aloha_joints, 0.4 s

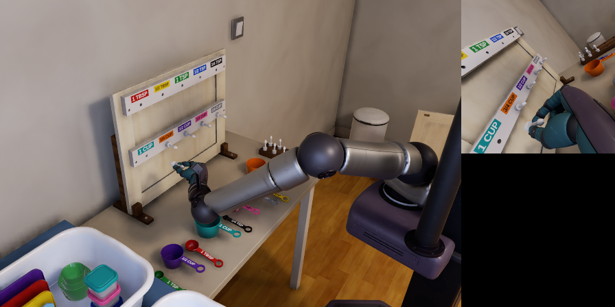R joints -73 71 -35 71 117 -62 37, 619 364 212, 98 13 -12, 13 -99 0, 0, tips 15 39 125, 16 56 125, 6 44 67, -10 41 60, -22 41 54. Torso joints 650. Base. Camera -231 987 904, 60 -60 -52, -70 -71 1
[-1.267, 1.231, -0.605, 1.242, 2.036, -1.091, 0.654, 0.00, 0.015, 0.039, 0.125, 0.016, 0.056, 0.125, 0.006, 0.044, 0.067, -0.010, 0.041, 0.060, -0.022, 0.041, 0.054, 0.650, 0.000, 0.000, 0.000]

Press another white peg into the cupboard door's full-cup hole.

[-1.231, 1.350, -0.650, 1.067, 2.046, -1.133, 0.691, 0.00, 0.015, 0.044, 0.123, 0.017, 0.051, 0.124, 0.006, 0.044, 0.067, -0.010, 0.041, 0.060, -0.021, 0.041, 0.055, 0.651, 0.000, 0.000, 0.000]
